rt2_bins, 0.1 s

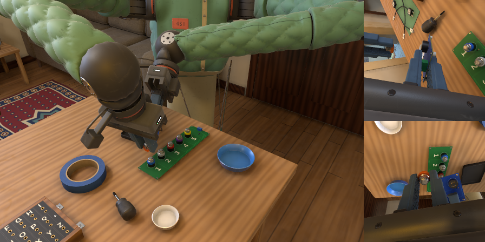R 851 -92 168, -31 14 -94, -41 -91 0, 18. L 740 -96 148, 79 -21 -58, -56 15 -82, 10. Camera 1310 -2 556, -81 -3 -58, -3 100 -1

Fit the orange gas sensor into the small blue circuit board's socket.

0 119 124 129 132 137 134 255 128 128 128 128 128 128 255
